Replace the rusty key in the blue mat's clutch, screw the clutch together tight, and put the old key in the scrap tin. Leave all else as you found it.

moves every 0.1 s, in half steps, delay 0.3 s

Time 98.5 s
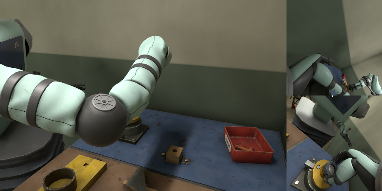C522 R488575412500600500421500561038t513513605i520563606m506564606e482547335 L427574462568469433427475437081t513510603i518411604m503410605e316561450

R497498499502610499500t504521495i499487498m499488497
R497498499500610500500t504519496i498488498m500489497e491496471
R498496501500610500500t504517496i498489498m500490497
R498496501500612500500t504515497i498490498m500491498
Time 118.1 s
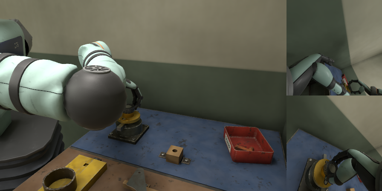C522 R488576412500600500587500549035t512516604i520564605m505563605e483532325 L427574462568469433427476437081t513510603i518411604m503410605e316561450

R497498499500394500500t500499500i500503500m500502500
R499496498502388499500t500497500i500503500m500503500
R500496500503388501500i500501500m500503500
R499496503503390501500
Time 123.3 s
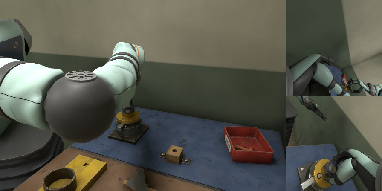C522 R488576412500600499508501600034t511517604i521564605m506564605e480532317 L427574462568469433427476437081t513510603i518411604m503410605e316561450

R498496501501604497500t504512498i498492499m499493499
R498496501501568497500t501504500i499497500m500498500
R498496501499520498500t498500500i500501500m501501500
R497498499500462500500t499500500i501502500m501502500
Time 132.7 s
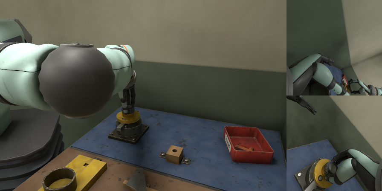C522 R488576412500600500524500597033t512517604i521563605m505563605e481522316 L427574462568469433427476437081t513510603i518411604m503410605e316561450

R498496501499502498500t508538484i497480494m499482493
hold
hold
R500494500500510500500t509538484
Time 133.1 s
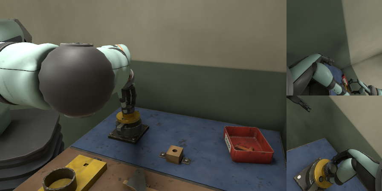C522 R487576412500600500531500595033t510517604i521563605m505563605e481522317 L427574462568469433427476437081t513510603i518411604m503410605e316561451

R500494500500518500500
R500496500500520500500
R500496500500520500500
Rt513538484
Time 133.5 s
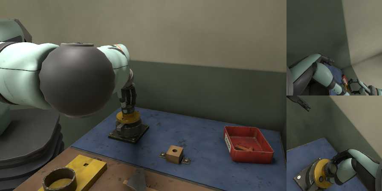C522 R487576412500600500534500594033t510517604i521563605m505563605e481522317 L427574462568469433427476437081t513510603i518411604m503410605e316561451

R500494500500506500500
hold
Rt515538483m499481493
hold
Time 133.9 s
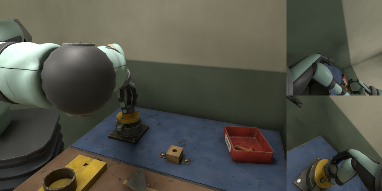C522 R487576412500600500544500590032t507518604i522562605m506564605e481522318 L427574462568469433427476437081t513510603i518411604m503410605e316561451

hold
R500496500499510498500t516538483i496480494
R500496500499518498500
R500494500500514500500t517539482i495480494
hold
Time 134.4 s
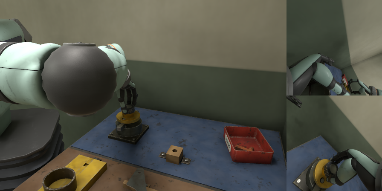C522 R487576412500600500545500589032t507517604i522562605m507564605e481522318 L427574462568469433427476437081t513510603i518411604m503410605e316561451

hold
R499496498500508500500t519539482
R499496498500512500500
hold
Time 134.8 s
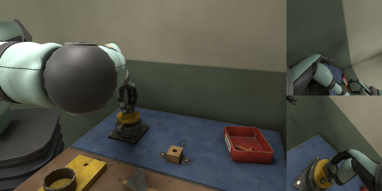C522 R487576412500600500550500586033t507517604i521562605m507564605e482522318 L427574462568469433427476437081t513510603i518411604m503410605e316561451

Rt521539481m497481493
hold
hold
hold
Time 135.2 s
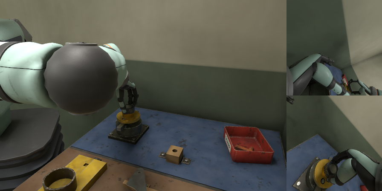C522 R487576412500600500553500585033t507517604i521562605m507564605e482522318 L427574462568469433427476437081t513510603i518411604m503410605e316561451

hold
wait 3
R500494500500494500500
R500494500500484500500
R498496501500486500500
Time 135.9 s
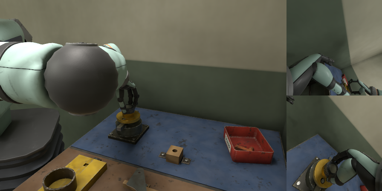C522 R487576412500600500553500585033t507518604i521562605m505564605e482522318 L427574462568469433427476437081t513510603i518411604m503410605e316561450

R496496501499492498500t513531490i497484496m499486496
Rt504511498i499494499m500495499
Rt498500500i501500500m500501500
Rt499499500i500501500m501502500
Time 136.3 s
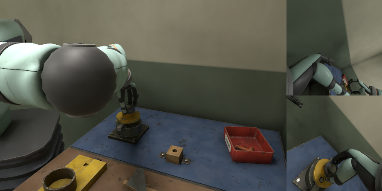C522 R488576412500600500542500591033t511517604i520563605m505563605e481522317 L428574462568469433427476437081t513510603i518411604m503410605e316561450

R497496499t500499500i500502500m500502500
Rt501499500i500502500m500502500
Rt502494499i500506500m500505500
Rt503490499i500508500m500508500
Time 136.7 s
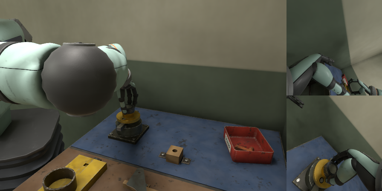C522 R487576412500600500542500591037t508514605i521564605m505565606e481522317 L427574462568469433427476437081t513510603i518411604m503410605e316561450

Rt503494500i499506500m500505500
Rt502498501i499501500m500501500
R498494501i500498500m500498500
R498482501t501502500i500498500
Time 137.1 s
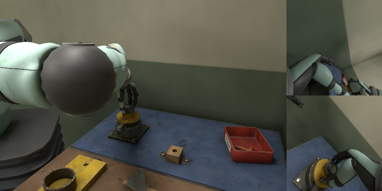C522 R488576412501600500543500590050t510508604i521571605m505571606e481522317 L427574462568469433427476437081t513510603i518411604m503410605e316561451

R499468498t501497500i500503500m500503500
R504456492505502496500t501491500i500510500m500509500
R512446487508506488500t500490500m500510500
R520442480514512482500t500493500
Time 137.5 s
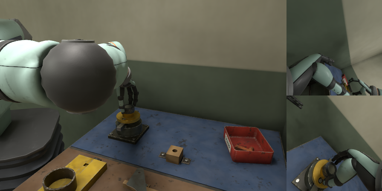C522 R488574412501600500543500590049t512508605i520570605m505570606e481521317 L428574462568469433427476437081t513510603i518411604m503410605e316561451

R525440476518514478500
R523446476516512479500
R518454480514510482500
R514466486510506488500
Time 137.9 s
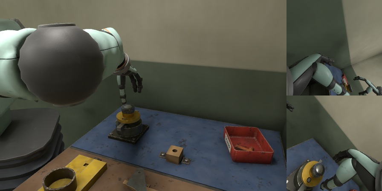C522 R491563409511599508548488587069t512499605i520580606m505580606e479516312 L427574462568469433427476437081t513510603i518411604m503410605e316561450

R509478490505504492500
hold
R500494500502502499500
R498496501
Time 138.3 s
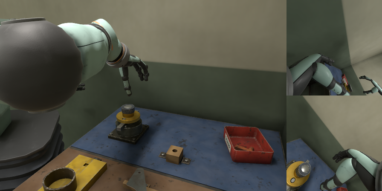C522 R496554405523596516551474582070t512498605i520580605m505581606e474514305 L427574462568469433427476437081t513510603i518411604m503410605e316561451

hold
hold
hold
hold
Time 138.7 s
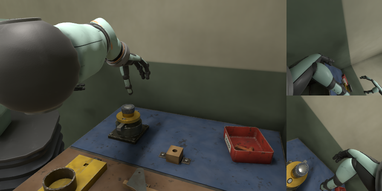C522 R497553405524596517552473581070t512498605i520580605m505581606e474514304 L427574462568469433427476437081t513510603i518411604m503410605e316561451

hold
hold
hold
hold
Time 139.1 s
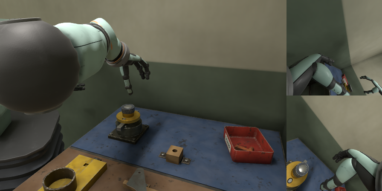C522 R497553405524596517552473581070t512498605i520580605m505581606e474514304 L427574462568469433427476437081t513510603i518411604m503410605e316561451

hold
hold
hold
hold
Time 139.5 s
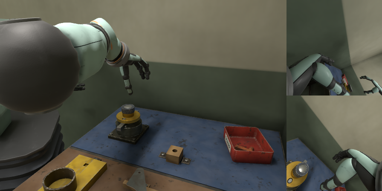C522 R497553405524596517552473581070t512498605i520580605m505581606e474514304 L427574462568469433427476437081t513510603i518411604m503410605e316561451

done
